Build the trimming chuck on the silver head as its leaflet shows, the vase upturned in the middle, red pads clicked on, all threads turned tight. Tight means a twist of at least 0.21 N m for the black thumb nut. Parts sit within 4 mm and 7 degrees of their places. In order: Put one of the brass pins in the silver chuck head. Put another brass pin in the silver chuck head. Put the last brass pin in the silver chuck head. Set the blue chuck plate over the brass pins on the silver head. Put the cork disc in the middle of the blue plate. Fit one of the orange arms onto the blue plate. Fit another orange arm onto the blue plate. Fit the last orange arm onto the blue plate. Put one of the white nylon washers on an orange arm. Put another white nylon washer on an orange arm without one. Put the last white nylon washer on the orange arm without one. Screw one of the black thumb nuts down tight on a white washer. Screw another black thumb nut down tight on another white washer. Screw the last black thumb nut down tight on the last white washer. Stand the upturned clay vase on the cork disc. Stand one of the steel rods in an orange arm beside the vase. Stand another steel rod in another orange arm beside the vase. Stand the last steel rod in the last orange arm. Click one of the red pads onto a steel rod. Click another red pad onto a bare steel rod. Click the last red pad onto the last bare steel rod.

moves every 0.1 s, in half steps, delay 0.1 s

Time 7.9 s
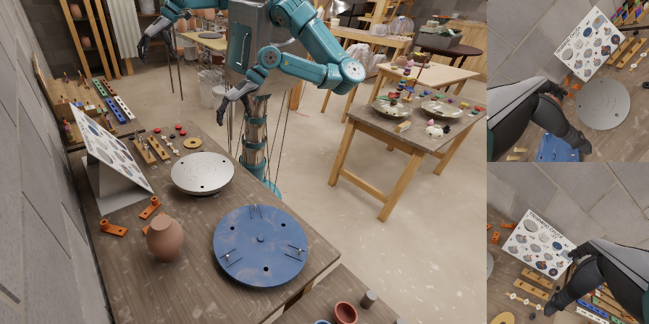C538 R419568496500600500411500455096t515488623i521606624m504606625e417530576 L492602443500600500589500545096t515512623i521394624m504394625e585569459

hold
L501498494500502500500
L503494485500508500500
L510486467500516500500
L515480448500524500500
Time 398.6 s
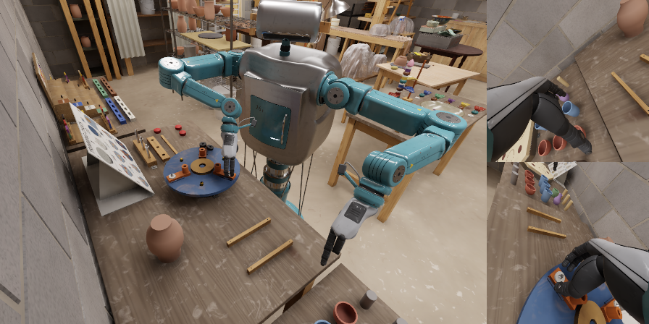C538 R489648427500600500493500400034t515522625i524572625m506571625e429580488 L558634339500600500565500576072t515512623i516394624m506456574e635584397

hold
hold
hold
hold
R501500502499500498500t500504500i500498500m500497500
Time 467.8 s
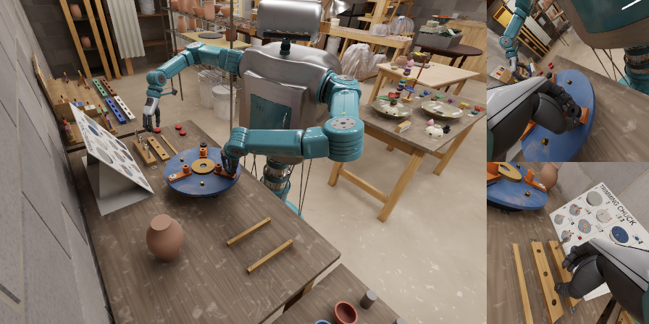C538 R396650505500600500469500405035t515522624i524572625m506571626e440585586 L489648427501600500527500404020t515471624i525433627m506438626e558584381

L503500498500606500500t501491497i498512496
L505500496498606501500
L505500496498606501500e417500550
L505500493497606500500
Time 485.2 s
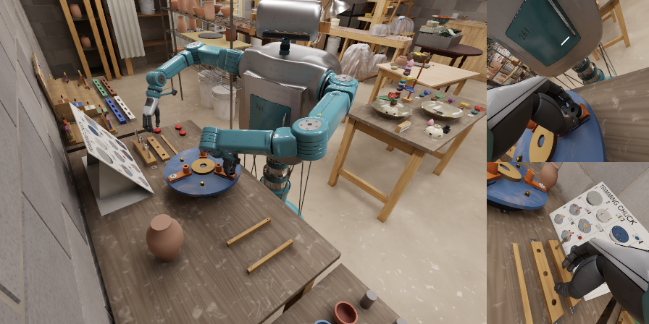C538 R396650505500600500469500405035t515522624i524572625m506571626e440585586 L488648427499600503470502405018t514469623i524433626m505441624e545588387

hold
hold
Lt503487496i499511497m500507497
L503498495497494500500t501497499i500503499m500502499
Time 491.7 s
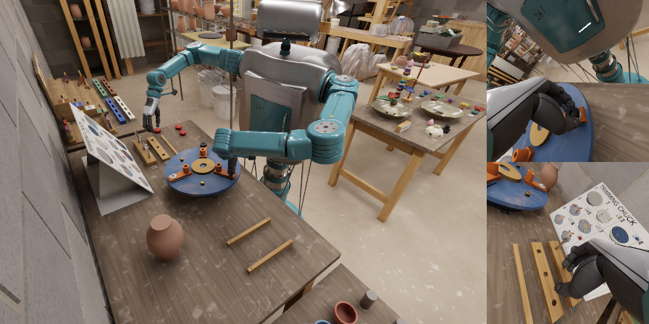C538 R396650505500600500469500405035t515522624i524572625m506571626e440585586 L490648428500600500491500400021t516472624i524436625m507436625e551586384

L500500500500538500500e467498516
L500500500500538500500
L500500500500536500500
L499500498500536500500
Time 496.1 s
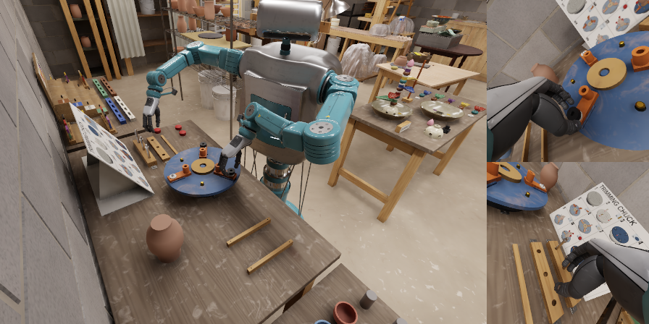C538 R396650505500600500469500405035t515522624i524572625m506571626e440585586 L489646428499600501562500579034t515478624i524428625m506428625e546588387

L500502500498456497500e457490523
L501500502499482498500
hold
hold
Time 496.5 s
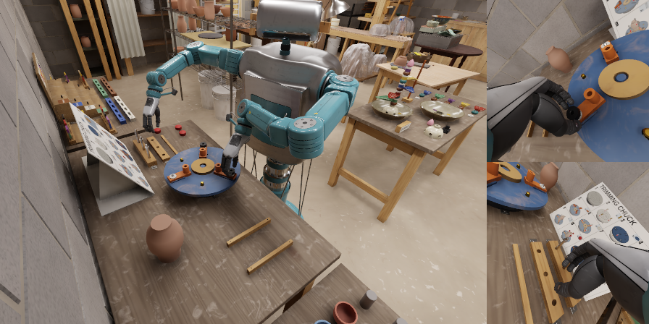C538 R396650505500600500469500405035t515522624i524572625m506571626e440585586 L489646428499600500545500589034t515478624i524428625m506428625e541587390

L502506496499502498500t500499500i500502500m500501500e500494500
L503512490499506498500t500495500i500505500m500505500e505486496
L501508492500516500500i500505500e513484490
L500502497500532500500t500496500i500506500m500505500e523484484
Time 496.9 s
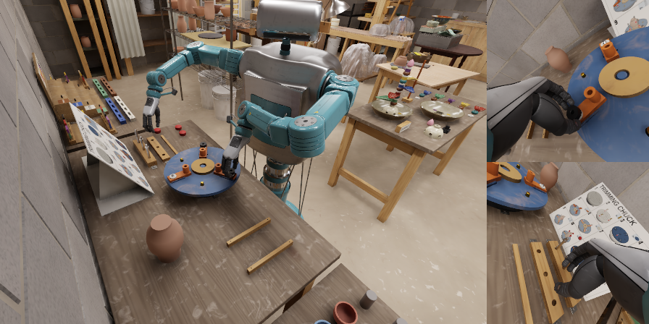C538 R396650505500600500469500405035t515522624i524572625m506571626e440585586 L490648427500600500550500587028t515475624i524432626m506432625e542585389

L500500500500556500500t500501500i500506500m500505500
L500500500500578500500i500506500m500505500e564474465
L502500499501596502500i499501500m500505500e583464460
L501500502501604502500t500494499i499505499m500502499
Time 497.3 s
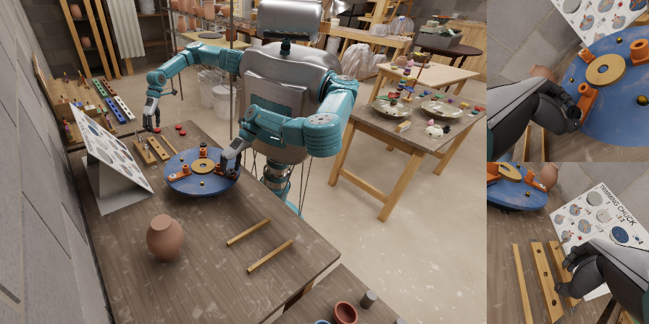C538 R396650505500600500469500405035t515522624i524572625m506571626e440585586 L489648426501600499586500551025t515476625i524435626m506437626e554580383

L502500503503608500500t501483496i498509497m500505497
L502500503503604500500t502475492i498515495m499509495e554450488
L501498502504584502500t502475492i498517494m499511495
L501498502501562502500t503477492
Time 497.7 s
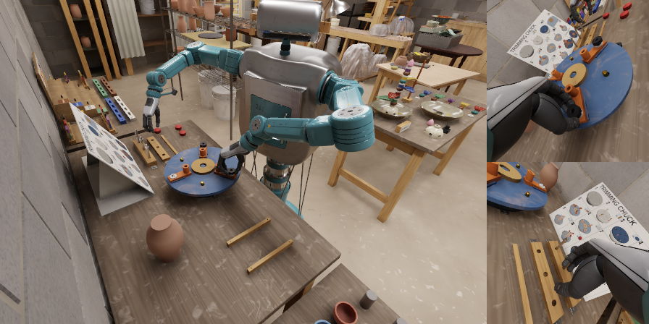C538 R396650505500600500469500405035t515522624i524572625m506571626e440585586 L490648426501600499598499482020t514471624i525434626m506439624e565570379

L502498503501552502500i497518494
L504498505503550500500
Re499500498 L501496502502546499500e473450521
L500496500500540500500
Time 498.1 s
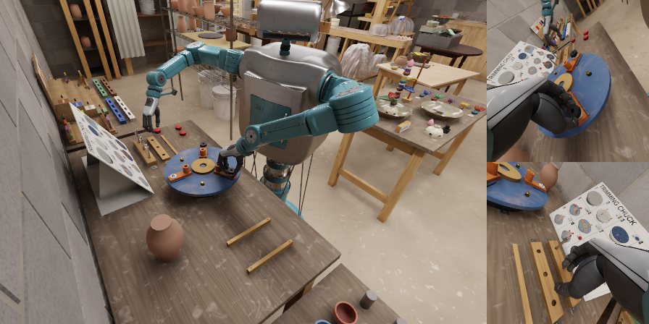C538 R396650505500600500469500405035t515522624i524572625m506571626e440585586 L489648426501600500586499448019t513470623i525434626m505439624e561560383

L501496502498538501500
L503496500500540500500e524570479
L503496500502540499500e519578482
L503496500502546499500t505478493e510576490
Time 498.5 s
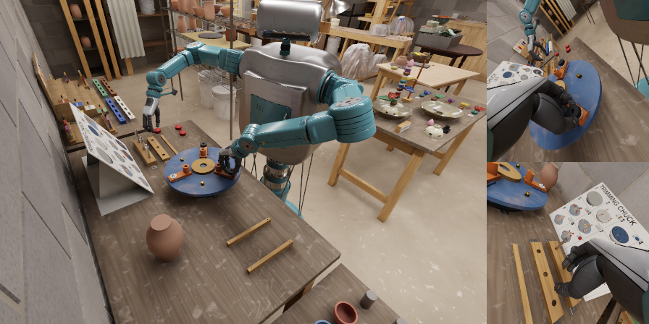C538 R396650505500600500469500405035t515522624i524572625m506571626e440585586 L489648426500600499568499426019t514471624i525434626m505439625e564572380

L504498502500570500500
L506498501500594500500
L506498501500606500500
L506498501502608499500e422522533
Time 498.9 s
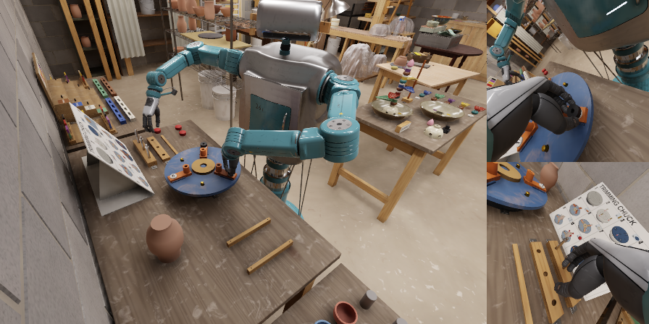C538 R396650505500600500469500405035t515522624i524572625m506571626e440585586 L489648427500600499514499401019t514470624i525433626m505439625e555585382

L507498499502608499500t505479492i496520493
L509498498500610500500e413502548
L508498497499610498500e420494553
L509498495499602498500m501508496e428484551
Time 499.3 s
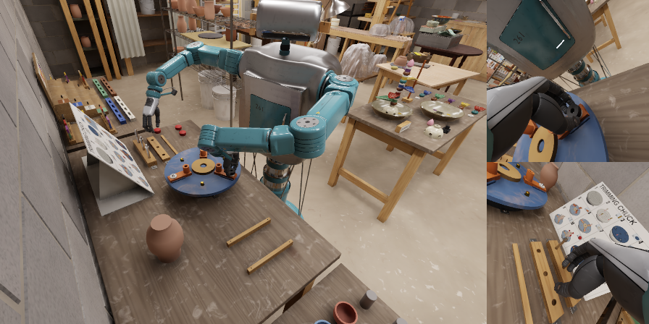C538 R396650505500600500469500405035t515522624i524572625m506571626e440585586 L489648428499600500440500420019t517471624i523433626m505441624e538586392

L509496493499570498500e456484535
L510496490498540497500t499478493m501504498
L511496489496524498500t498477492i499517495m501505497
L503500498500492500500
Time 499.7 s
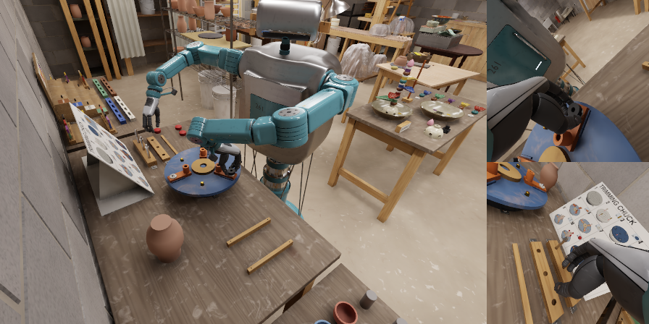C538 R396650505500600500469500405035t515522624i524572625m506571626e440585586 L488648428499600501416500446017t520471624i523433626m505444624e531584398

hold
hold
hold
hold
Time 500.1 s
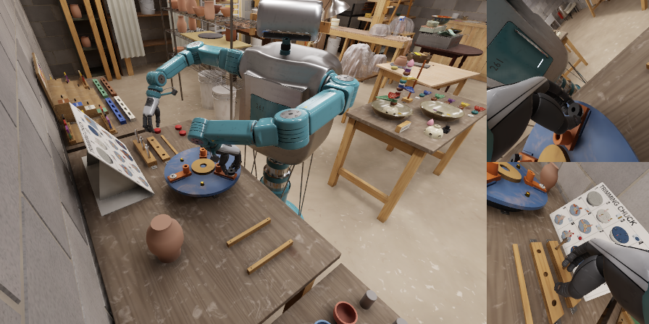C538 R396650505500600500469500405035t515522624i524572625m506571626e440585586 L488648428499600501420500440018t519471624i524433626m506443624e532585397

L500500500500500500500
hold
hold
hold
L500500500500500500500t500478492
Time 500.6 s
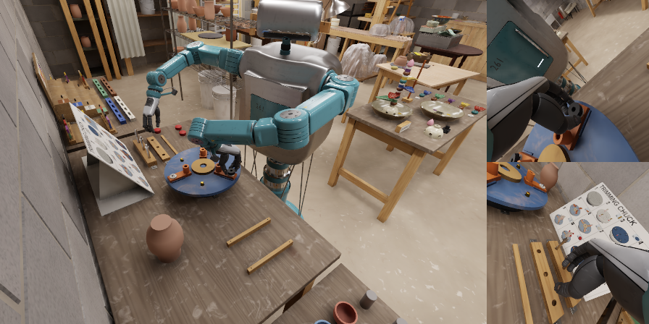C538 R396650505500600500469500405035t515522624i524572625m506571626e440585586 L488648429499600501421500439017t519471624i524433626m506443623e532585397

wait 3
L503500498500500500500t500483495i498513496m500503498
L506498495500496500500t500494498i499505499m500501499
L510492490499482498500t500501500i500499500m500499500
L514486486496466495500t500501500m500499500
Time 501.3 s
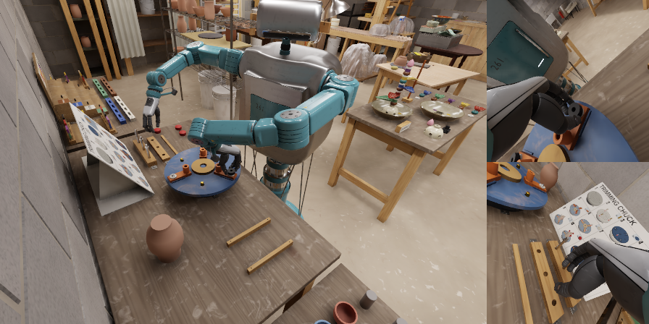C538 R396650505500600500469500405035t515522624i524572625m506571626e440585586 L488648429499600501422500437019t519472624i524433626m506443623e533585395

L513486484496440495500t501500500i500498500m500499500e546490464
L510492490498418497500t502500500i500497500m500500499e564492455
L504498492499402498500t500504500i500495500m500496499e580494450
L501500494500394500500t498505500i500496499m501493499e587494452
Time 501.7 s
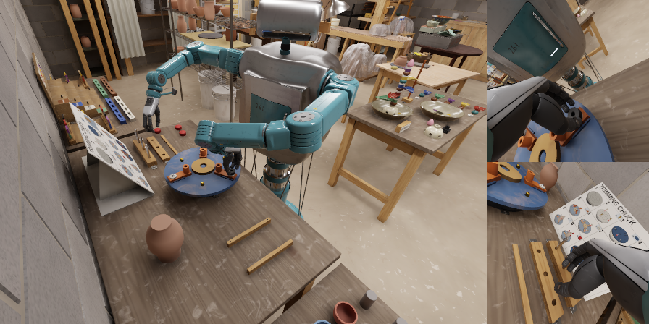C538 R396650505500600500469500405035t515522624i524572625m506571626e440585586 L490646427500600499459499409026t519474624i524430626m506436625e545583387

L499500496500390500500t497503500i500498499m501492499
L499500498502390499500t497501500i500500499m500494500e587476465
L500498500503398500500i500501500
L498498501501406502500m500500501e549442487
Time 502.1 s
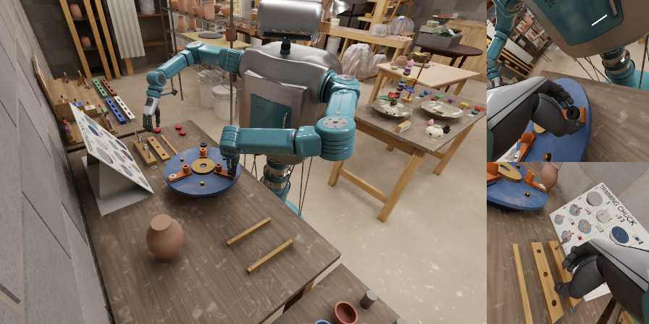C538 R396650505500600500469500405035t515522624i524572625m506571626e440585586 L490647426501600499535498406036t516478624i524428625m507427624e562579380

L500498503501418502500t499500500m500502501e523426500
L501498502503436500500
L501498502503448500500
L502500503502452499500e501464507
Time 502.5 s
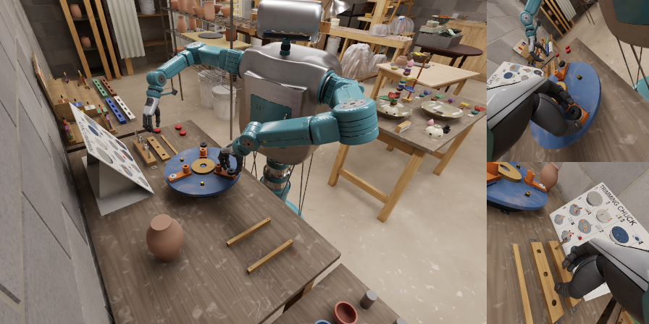C538 R396650505500600500469500405035t515522624i524572625m506571626e440585586 L490646426500600499579499438035t515478624i524428625m507428625e564564381

Re500500500 L504500505500450497500e517518492
L502502503500436497500e528578481
L500504497499420498500e522602483
L497498492498406501500
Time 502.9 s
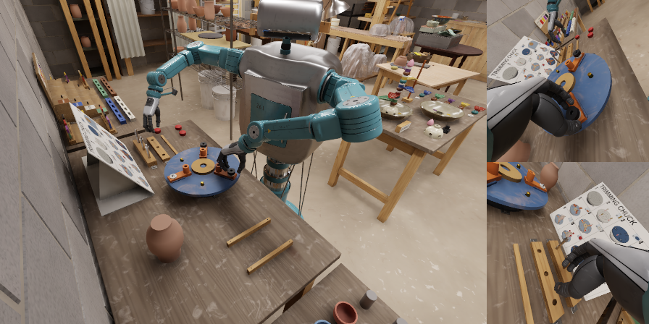C538 R396650505500600500469500405035t515522624i524572625m506571626e440585586 L491647427502600500597498476035t515478624i524428625m507428625e568576378

L498498497498398501500
L497500500497392500500e425542521
L497502500499390498500e402526534
L500502500499390498500e396520546
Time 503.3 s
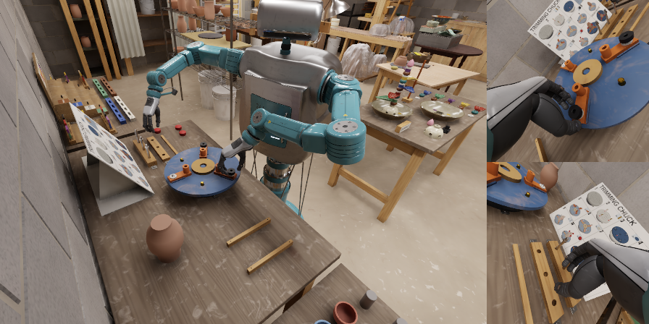C538 R396650505500600500469500405035t515522624i524572625m506571626e440585586 L490646426501600501588499548035t515478624i524428626m506428625e555585382

L501500502498390497500e397504553
L502500503498400497500e407476553
L501500502498420497500e426456548
L500504500498440497500e447468539
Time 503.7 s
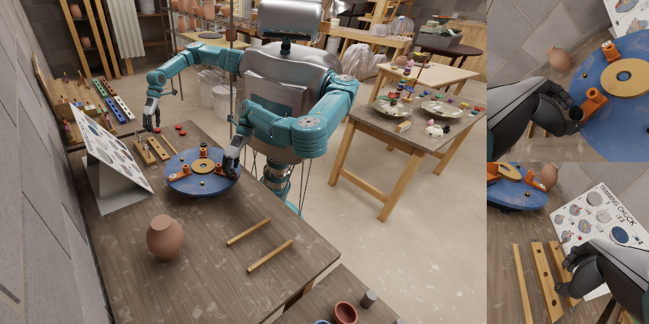C538 R396650505500600500469500405035t515522624i524572625m506571626e440585586 L490646427500600501532499595035t515478624i524428626m506428625e537582392

L497512500499452498500e464486528
L497516500499468498500e476494519
L497508500499486498500e484488515
Le495488504
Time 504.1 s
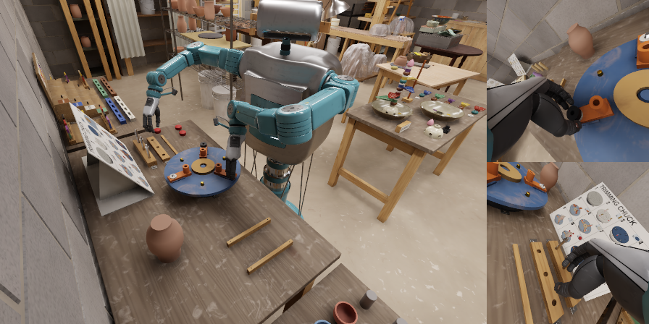C538 R396650505500600500469500405035t515522624i524572625m506571626e440585586 L490648426500600500502500600035t515478624i524428626m506428625e531580397

L500500500500500500500
R500500500 L500500500
hold
hold
Lt500496500i500506500m500505500
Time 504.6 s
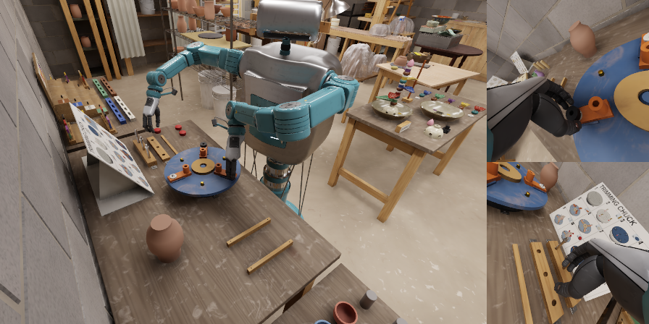C538 R396650505500600500469500405035t515522624i524572625m506571626e440586586 L490648426500600500502500600035t515478624i524428626m506428625e531579397

L500500503501500502500
Lt500496500i500506500m500505500
Lt500502500i500506500m500505500
Li500501500m500505500
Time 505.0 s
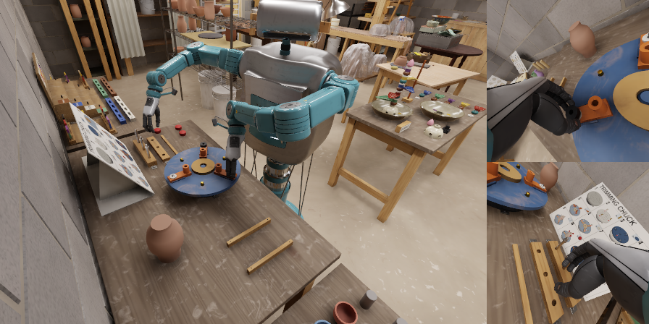C538 R396650505500600500469500405035t515522624i524572625m506571626e440586586 L490648427500600500502500600026t515476624i524435626m506435626e531579397

Lm500505500
Lt500499500i499503499m500501499
Lt501485497i499509498m500506497
Lt502473492i498515495m499512494
Lt503467487i497519493m499516492
L500498500500502500500
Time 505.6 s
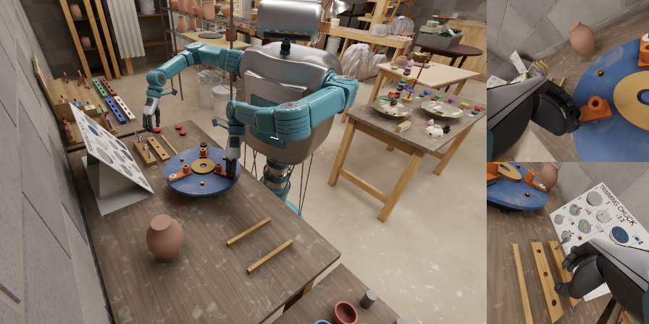C538 R396650505500600500469500405035t515522624i524572625m506571626e440586586 L490648427500600500502500600021t515473624i524437625m506438625e531579397

L500498500500514500500t504468488i497519493m499516493
L500498500500528500500
L500498500500536500500
L498498501500538500500
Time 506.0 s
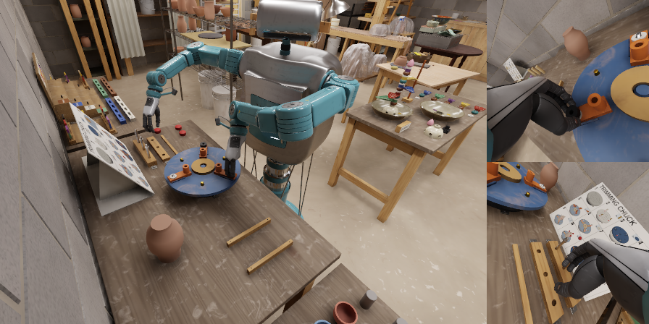C538 R396649505500600500469500405035t515522624i524572625m506571626e440586586 L490648427500600500518500598020t518473624i525437625m505440624e533578395

L498498501500538500500e517480486
L500498503501538502500t498468487m500513494
L501498502501538502500
L500498503500536500500t494468487m500511495
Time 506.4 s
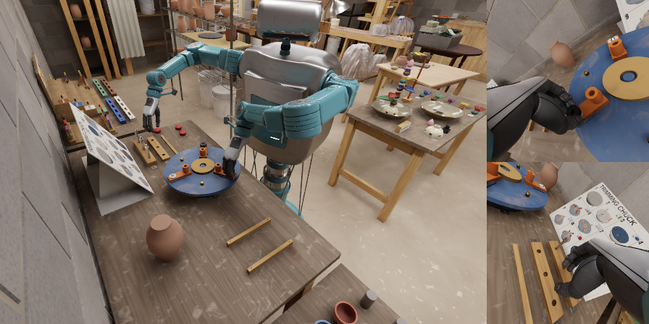C538 R396650505500600500469500405035t515522624i524572625m506571626e440586586 L490648427500600500544500590019t523473624i525436626m505442624e538574392

L501498502500528500500
L501498502500520500500t491468487i496521492
L500500500500496500500
hold
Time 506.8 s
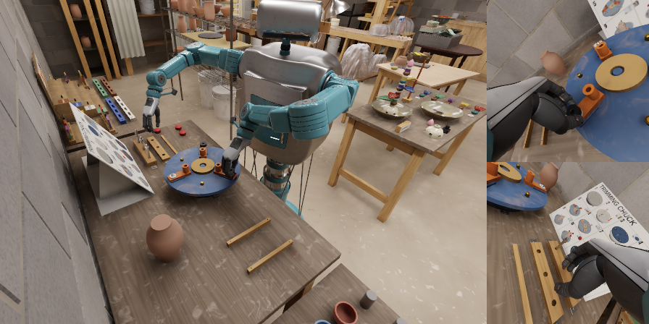C538 R396649505500600500469500405035t515522624i524572625m506571626e440586586 L490648427500600500553500585019t523473624i526436626m505442624e539574391

Lt490468487
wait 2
Lt496479494i496513496m500507497
Lt498495499i499503499m500502499
Lt500501500i500499500m500499500
Lt499501500i501499500m500499500
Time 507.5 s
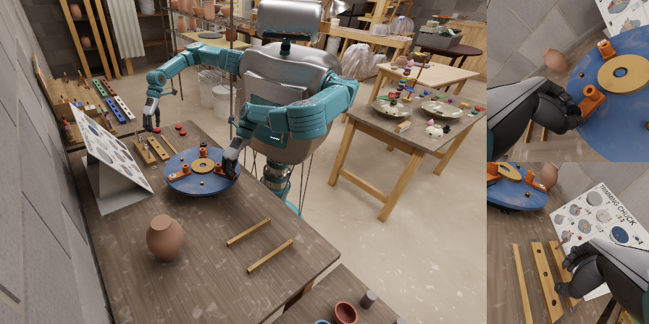C538 R396650505500600500469500405035t515522624i524572625m506571626e440586586 L490648427500600500551500586021t523474624i525435626m505441625e539574391

Lt499502500i501499500m500498500
Lt499502500i501498500m500497500
Lt497506500i500493500m500490500
Lt495505500i499494499m501488500
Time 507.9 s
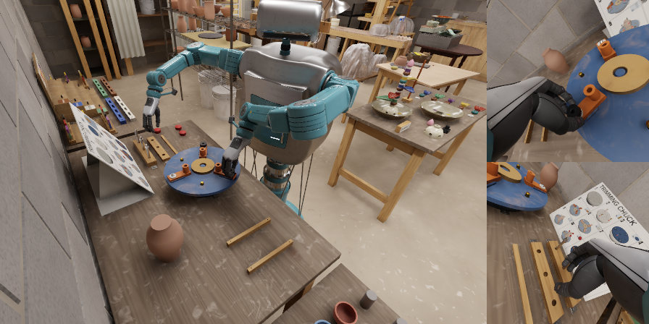C538 R396650505500600500469500405035t515522624i524572625m506571626e440586586 L490648427500600500551500586026t523476624i526433626m505438625e539574391

Lt494502500i498497499m501492500
Lt496499500m501497500
Lt497498500
hold
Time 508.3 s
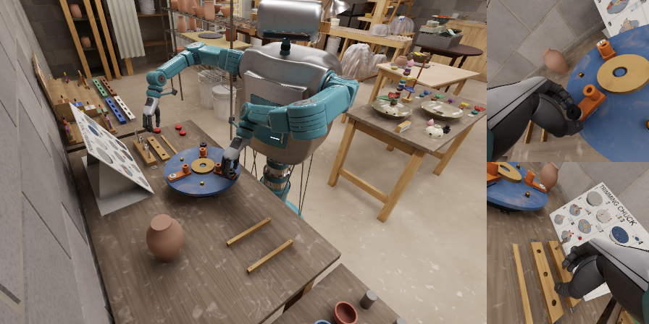C538 R396650505500600500469500405035t515522624i524572625m506571626e440586586 L490648427500600500551500586036t516479624i524428625m506428625e539574391

hold
R506500498500496500500t500496500i500504500m500504499 L499488498t499504500i499495500m500496500
R512502496500490500500t500490500i500510500m500510499 L496476495t500510500i499490500m500490500
R523504494500482500500t500490500m500510500 L489466483t500515500i500485500m500485500
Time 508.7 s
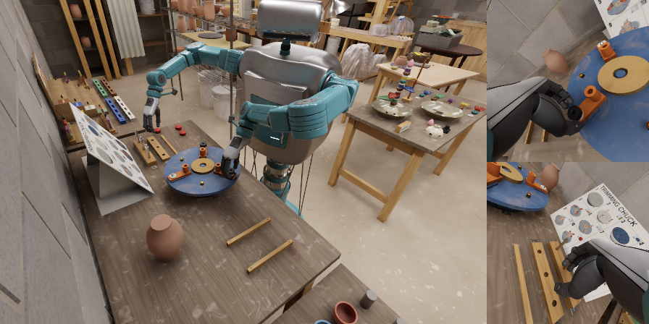C538 R397650504500600500473500404042t515518624i524576625m506576625e440586586 L489646426500600500551500586044t515482624i524423625m506424625e540573391

R532506492500476500500i500506500 L478462466500504500500t500518500i500483500m500483500
R540506489500470500500 L463462443500506500500e530468487
R547508486500464500500 L451466424500506500500t500507500e533474484
R549508484500462500500 L442472413500508500500e530482487
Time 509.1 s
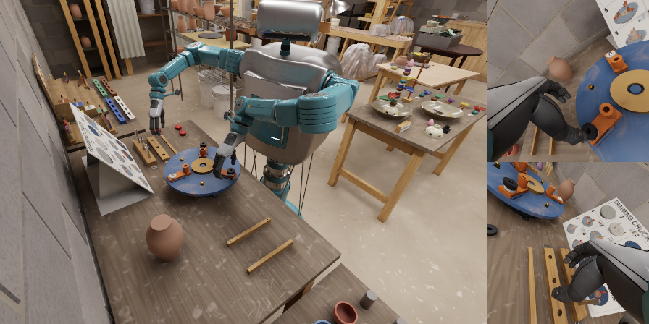C538 R405651502500600500494500400055t515512624i524582625m506582626e440586586 L482638416500600500554500584077t515499624i524407625m506407625e546567388

R550508486500462500500 L440476407498510501500e524494489
R549508487500462500500 L439480406498510501500e517498492
R550508486499462498500 L439482406501508502500e505504496
R550508486500462497500 L439482406501508502500e496504501
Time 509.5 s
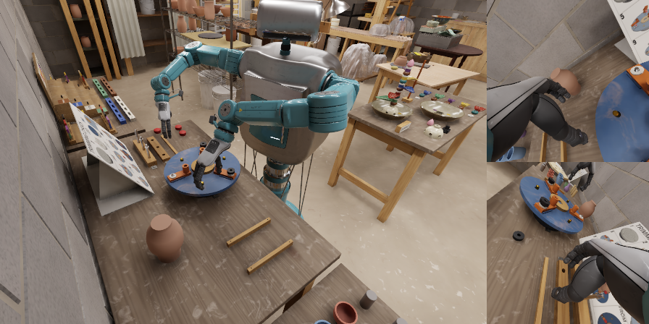C538 R416653499500600500521500402055t515512624i524582625m506582626e438585584 L469634396501600500559499580078t515500624i524407625m506407625e549566386

R549508487502462499500 L439482406500508503500e488508504
R549508487500462500500 L439480406498510501500e483512508
R550510486500462500500 L439482406498510501500e470520513
R550510486500464500500 L440484407498508501500e458522521
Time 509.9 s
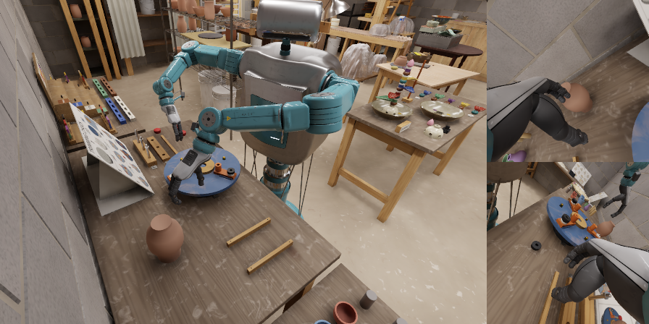C538 R427655497500600501548501412055t515511624i524582625m506582626e434584580 L457629376501600500565499576078t515500624i524407625m506407625e545569388

R550508486499464498500 L442488413498508501500e451526528
R549508487499462498500 L450496427500508503500e449528532
R549508487500462500500 L461502444
R551508488500462500500 L477506467498502501500
